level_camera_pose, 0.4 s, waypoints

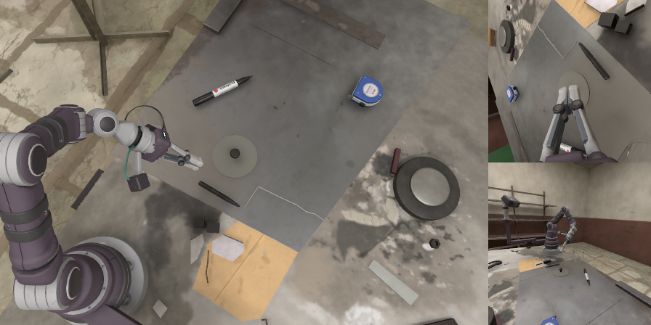R -68 685 211, 69 71 -11, -67 58 -46, 0. Camera 801, 4 95 30, 100 -4 0
R483671303569571489433558454000

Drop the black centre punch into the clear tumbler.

R482677301564573475439527425041
